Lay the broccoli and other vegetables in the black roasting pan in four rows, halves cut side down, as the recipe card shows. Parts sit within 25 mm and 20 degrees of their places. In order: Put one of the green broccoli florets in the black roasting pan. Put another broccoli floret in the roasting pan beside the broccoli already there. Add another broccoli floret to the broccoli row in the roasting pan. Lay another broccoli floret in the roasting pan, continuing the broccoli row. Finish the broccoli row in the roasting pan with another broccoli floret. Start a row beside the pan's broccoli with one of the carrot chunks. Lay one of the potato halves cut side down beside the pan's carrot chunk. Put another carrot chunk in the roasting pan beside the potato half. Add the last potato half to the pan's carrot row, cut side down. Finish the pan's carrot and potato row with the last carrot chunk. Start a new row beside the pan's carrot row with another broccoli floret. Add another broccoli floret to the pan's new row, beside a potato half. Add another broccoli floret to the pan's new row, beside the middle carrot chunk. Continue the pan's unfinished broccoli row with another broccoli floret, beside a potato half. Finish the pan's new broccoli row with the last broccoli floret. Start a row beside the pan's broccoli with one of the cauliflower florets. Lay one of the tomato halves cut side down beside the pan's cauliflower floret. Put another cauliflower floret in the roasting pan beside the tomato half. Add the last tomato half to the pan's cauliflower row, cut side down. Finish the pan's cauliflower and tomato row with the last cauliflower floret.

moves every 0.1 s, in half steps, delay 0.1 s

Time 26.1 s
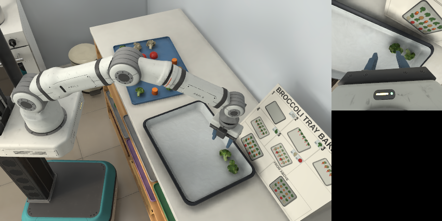C551 R563739405500600500581500442053e476648414

R416494575500504500500
R415498573501506502500
R414498576501506502500
R416500575501504502500
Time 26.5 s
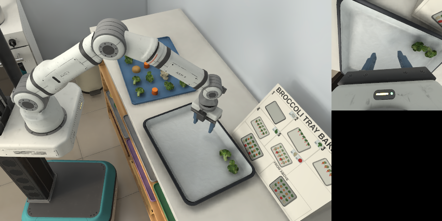C551 R545737421501600500579499439062e464631422

R415500573501504502500
R415500573501504502500
R414498576500504500500
R414498576500504500500
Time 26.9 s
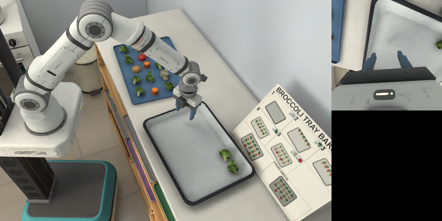C551 R527737437500600500577500436062e454620430

R416500575501506502500
R415500573
R416502575501504502500
R414502576501504502500
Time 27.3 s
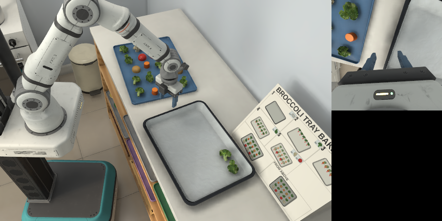C551 R509737453500600500575499434062e443613437

R416506575502506499500
R417510572
R422514568501504502500
R432518560501504502500
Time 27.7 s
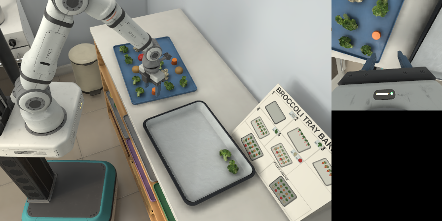C551 R489738471501600500572499431062e433609446

R451520544501504502500
R467518526
R484514515501502502500
R494508507
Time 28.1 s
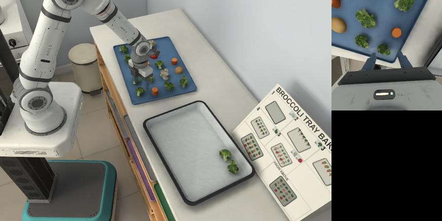C551 R480742479500600500571500429062e431609449

hold
R500500500
hold
hold
R497518499500502500500
